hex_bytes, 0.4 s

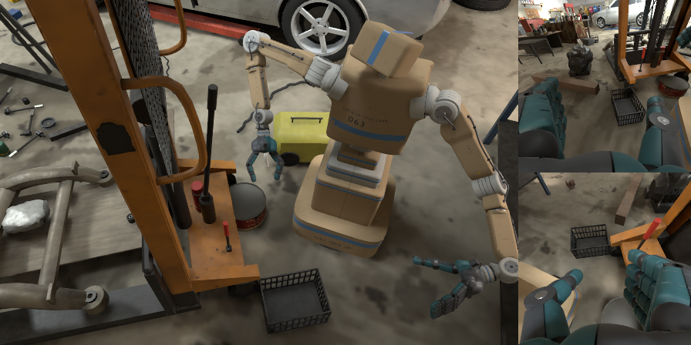R 24 1356 1061, 3 70 -71, -100 0 -4, 82, tips 0 -56 180, 43 52 184, 14 52 184, -14 52 184, -43 52 184. L 598 1289 515, -95 30 -6, -4 7 100, 156, tips 0 97 180, 43 -93 183, 14 -93 183, -14 -93 183, -43 -93 183. Camera 1911, 0 78 62, 100 0 0

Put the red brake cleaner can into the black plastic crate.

6F29E98647A57BC81379A800800800800800800800800800800800800800800800800800800800800800000800800800800800800800800800800800800800800800
